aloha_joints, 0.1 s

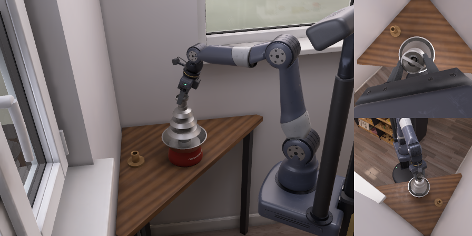R joints 4 21 76 4 64 -13, 568 -16 312, 34 5 -94, 15 -99 1, 53. Torso joints 542. Camera -154 1199 1102, 45 -72 -53, -87 -49 -6
[0.062, 0.361, 1.318, 0.075, 1.117, -0.232, 0.49, 0.542]

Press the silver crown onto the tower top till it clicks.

[0.061, 0.362, 1.318, 0.074, 1.117, -0.231, 0.73, 0.542]
